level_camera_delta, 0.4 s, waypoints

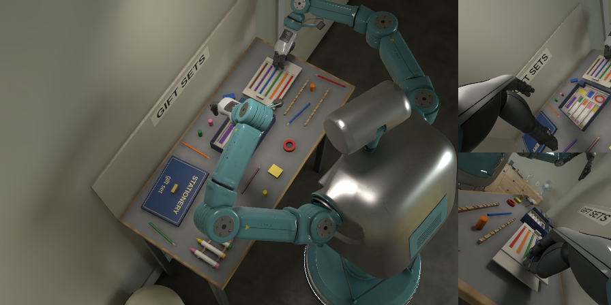R 68 1758 1121, -13 98 -17, -55 -21 -81, 2, tips 15 37 124, 24 54 126, 6 55 125. L -86 1474 752, 0 100 0, 72 0 -69, 96, tips 15 12 123, 21 -106 124, 4 -106 125. Base. Camera 1799, -6 91 41, 100 7 0

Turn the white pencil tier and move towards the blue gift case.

R498504500500497500498t503524489i497488495m499489494 L500500500 B500499500
